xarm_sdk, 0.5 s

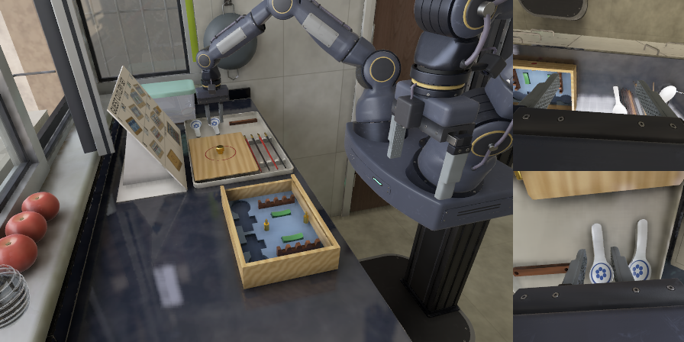R 530 -475 52, 0 -1 -100, 100 0 0, 34. L 310 347 276, 0 0 -100, 0 100 0, 110. Base. Camera 639 733 557, -18 -84 -52, -97 23 -4
right.set_servo_cartesian([529.7, -475.0, 51.9, -179.8, 0.3, 90.0])
right.set_gripper_position(263)
left.set_servo_cartesian([310.5, 346.8, 276.4, 179.9, -0.1, -180.0])
left.set_gripper_position(850)
base.move(0.0, 0.0, 0.0)

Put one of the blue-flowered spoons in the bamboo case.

right.set_servo_cartesian([529.1, -475.2, 20.6, -179.7, 0.3, 90.0])
right.set_gripper_position(0)
left.set_servo_cartesian([310.6, 346.5, 276.4, 179.9, 0.0, -180.0])
